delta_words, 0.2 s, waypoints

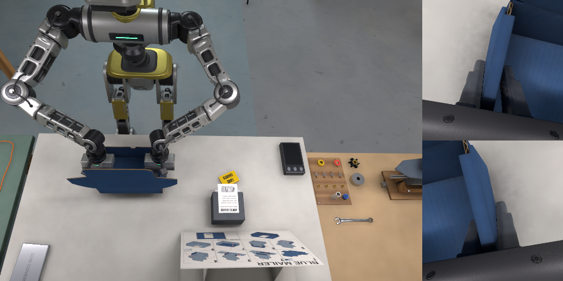R -328 1155 428, -1 94 -33, -100 -2 -2, 11. L -99 1147 435, 0 94 -33, -100 -1 -3, 20. Base. Camera 1176, 8 88 47, 100 -9 0

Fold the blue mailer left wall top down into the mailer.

R down 17 tipnear 1 close 1 L right 6 up 1 near 2 tipaway 0 close 5 B500500500
